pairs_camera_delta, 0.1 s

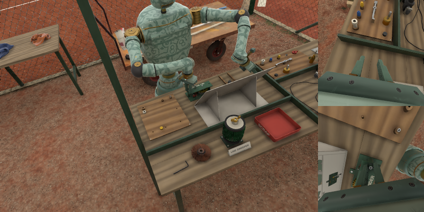R 196 -110 1367, 14 66 74, -78 -39 50, 16. L 638 -243 1390, 71 30 64, 32 67 -67, 37. Base. Camera 1025, -15 -66 -73

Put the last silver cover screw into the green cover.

R: position x=+1 y=-1 z=+0 rotation rx=-4.1 ry=-18.9 rz=-20.9 | L: position x=+0 y=+0 z=+0 | base forward=+0 left=+0 turn_left=+0.0
